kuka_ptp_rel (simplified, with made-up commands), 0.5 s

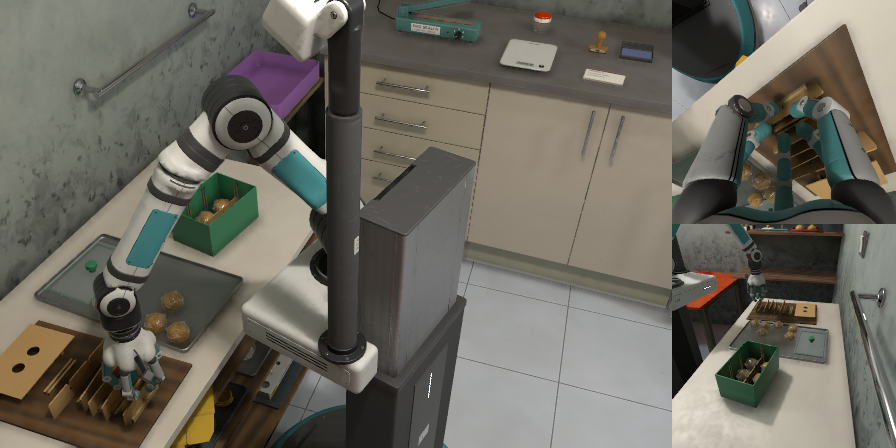R joints -57 27 119 0 33 42, 309 381 83, 1 0 -100, 97 26 1, 32, tips 0 -24 147, 23 -7 147, 14 19 147, -14 20 146, -23 -8 147. Torso joints 648. Base. Camera -548 920 1223, 45 -65 -62, -82 -57 0

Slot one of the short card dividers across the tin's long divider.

PTP_REL {A1 0.01, A2 1.60, A3 0.09, A4 -0.09, A5 -1.58, A6 -0.43}
GRIP(32.0)
